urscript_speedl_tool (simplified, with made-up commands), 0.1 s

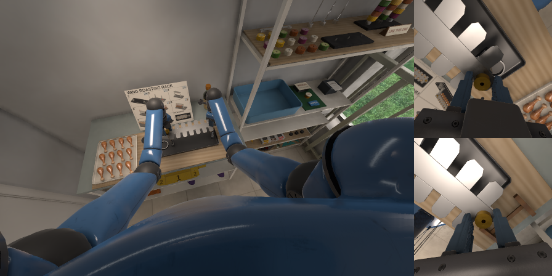R 35 716 531, 0 100 0, 38 0 92, 35. L -247 716 462, 0 100 0, -61 0 -79, 35. Base. Head -14 60. Camera 904, 0 87 50, 100 0 0

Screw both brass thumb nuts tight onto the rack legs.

right: speedl(in_tool([0.000, -0.001, 0.000, -0.08, 0.01, -2.19]), a=5)
right: rq_move(159)
left: speedl(in_tool([0.001, 0.004, 0.004, 0.00, 0.00, -2.16]), a=5)
left: rq_move(159)
set_base([0.000, 0.000, 0.00])
set_head([0.00, 0.00])
